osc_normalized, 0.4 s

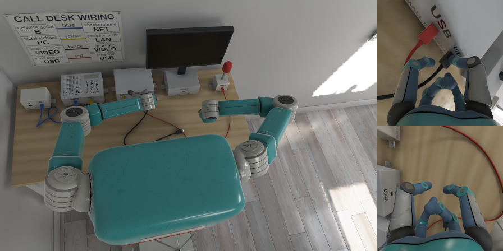R 371 -286 94, 31 -22 -92, -75 54 -38, 0, tips 0 -30 123, 17 0 123, 0 -17 79, -17 0 123. L 521 -26 39, 51 -15 -84, 85 18 49, 0, tips 0 30 123, 22 0 123, 0 17 79, -22 0 123. Base. Camera -165 91 1196, 40 -22 -89, -21 -97 15

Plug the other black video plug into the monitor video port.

[-0.021, 0.308, -0.015, 0.004, 0.002, -0.340, 1.00, 0.000, 0.000, 0.000, 0.000, 0.000, 0.000, 0.000, 0.000, 0.000, 0.000, 0.000, 0.000, -0.136, 0.199, 0.234, 0.041, 0.140, -0.040, 1.00, 0.000, 0.000, 0.000, 0.000, 0.000, 0.000, 0.000, 0.000, 0.000, 0.000, 0.000, 0.000, 0.000, 0.000, 0.000]
